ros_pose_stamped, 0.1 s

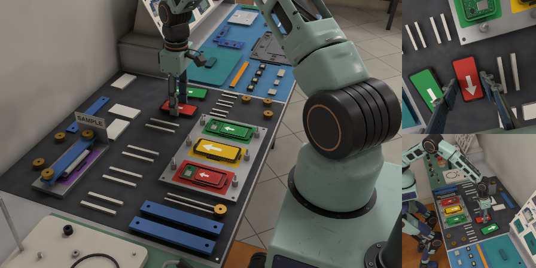R 492 -352 809, 0 0 -100, -2 100 0, 53. Base. Camera 51 548 1477, 30 -73 -62, -93 -38 0
pose: {position: {x: 0.4918, y: -0.3524, z: 0.8089}, orientation: {x: -0.008, y: 1.000, z: 0.000, w: 0.001}}
gripper: {position: 0.0525}
base: {forward: 0.0000, left: 0.0000, turn_left: 0.000}

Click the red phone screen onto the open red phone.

pose: {position: {x: 0.4847, y: -0.3408, z: 0.8433}, orientation: {x: -0.008, y: 1.000, z: -0.001, w: 0.003}}
gripper: {position: 0.0448}
base: {forward: 0.0000, left: -0.0001, turn_left: 0.000}
